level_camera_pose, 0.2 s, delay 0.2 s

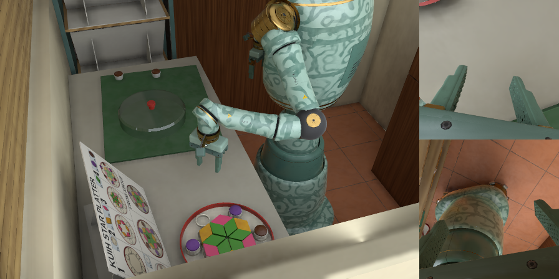R 220 1041 1617, -1 100 -1, 56 1 83, 110. L -2 952 927, 0 100 -1, -88 1 48, 56. Base. Camera 1034, 0 67 74, 100 0 0
R555760654499600499556501583110 L499738482500600499412501548056 B500500500

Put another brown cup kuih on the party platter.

L490737505500600500430500571056
